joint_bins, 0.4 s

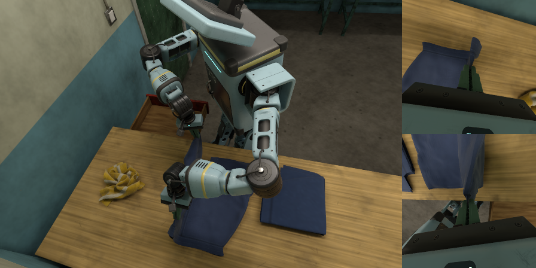R joints 101 -9 -96 93 101 -77 38, 264 151 1041, -15 8 -98, 87 -47 -17, 3. L joints 96 64 -106 105 59 -77 100, 471 437 975, 27 34 -90, 79 -62 0, 3. Torso joints 520. Base. Camera 405 765 1893, -15 -58 -80, -92 38 -10

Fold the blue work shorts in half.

128 138 128 136 128 128 134 2 126 113 131 119 130 127 127 4 128 126 133 134
